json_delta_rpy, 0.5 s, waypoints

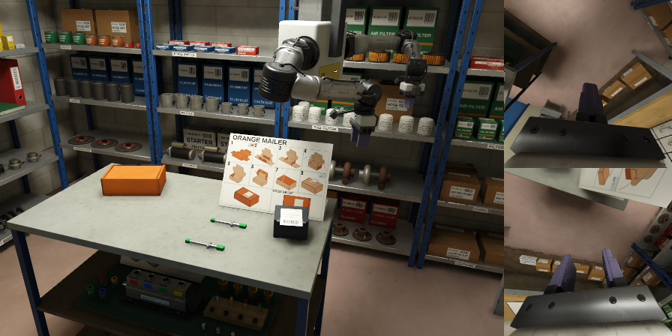R 363 -303 326, -4 5 -100, -69 72 7, 45. L 370 276 342, 0 0 -100, 71 71 0, 0. Base. Camera 803 -1570 759, -53 75 -39, 81 58 2

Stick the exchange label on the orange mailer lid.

{"right": {"position": {"x": -55.2, "y": -168.7, "z": -103.4}, "rotation": {"roll": 18.0, "pitch": 15.0, "yaw": -5.3}}, "left": {"position": {"x": -0.1, "y": -0.1, "z": -0.1}, "grip": 0.02}}
